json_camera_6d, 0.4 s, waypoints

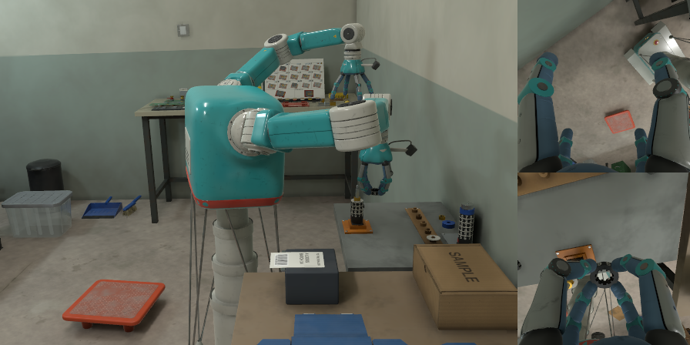R 302 43 1427, 4 96 27, -86 17 -47, 29, tips 0 -21 122, 22 0 122, 0 22 122, -21 0 122. L 334 -276 1961, 4 96 27, 19 26 -95, 126, tips 0 73 123, 73 0 123, 0 -73 123, -73 0 123. Base. Camera 583, -4 -96 -28
{"right": {"position": [0.302, 0.043, 1.427], "rotation": [0.501, 0.219, -0.837, -0.865, 0.170, -0.472], "gripper": 0.029, "thumb": [0.000, -0.021, 0.122], "index": [0.022, 0.000, 0.122], "middle": [0.000, 0.022, 0.122], "ring": [-0.021, 0.000, 0.122]}, "left": {"position": [0.334, -0.276, 1.961], "rotation": [0.980, -0.087, 0.177, 0.194, 0.263, -0.945], "gripper": 0.126, "thumb": [0.000, 0.073, 0.123], "index": [0.073, 0.000, 0.123], "middle": [0.000, -0.073, 0.123], "ring": [-0.073, 0.000, 0.123]}, "base": [0.000, 0.000, 0.000]}

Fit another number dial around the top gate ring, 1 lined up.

{"right": {"position": [0.271, 0.021, 1.498], "rotation": [0.379, 0.241, -0.894, -0.925, 0.136, -0.355], "gripper": 0.014, "thumb": [0.000, -0.013, 0.120], "index": [0.011, 0.000, 0.118], "middle": [0.000, 0.010, 0.118], "ring": [-0.010, 0.000, 0.118]}, "left": {"position": [0.334, -0.276, 1.962], "rotation": [0.981, -0.086, 0.175, 0.192, 0.264, -0.945], "gripper": 0.126, "thumb": [0.000, 0.073, 0.123], "index": [0.073, 0.000, 0.123], "middle": [0.000, -0.073, 0.123], "ring": [-0.073, 0.000, 0.123]}, "base": [0.000, 0.000, -0.001]}
